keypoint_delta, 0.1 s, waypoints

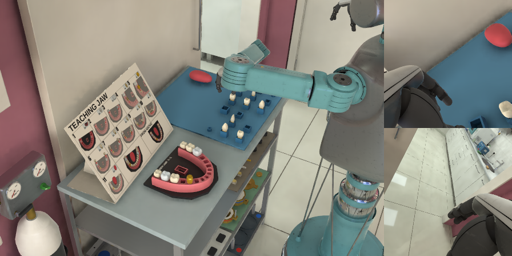R 635 861 1776, 0 100 0, -52 0 86, 96, tips 15 -12 123, 21 106 124, 4 106 125. L 143 1020 1506, -1 100 -1, 97 0 -24, 24, tips 15 -20 124, 15 -73 125, 6 -43 74. Base. Camera 1133, 0 63 78, 100 -1 0

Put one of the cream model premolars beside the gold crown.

R500500500501500501500500500 L518506536502500494498500511t500500500i500500500m500500499 B500500500
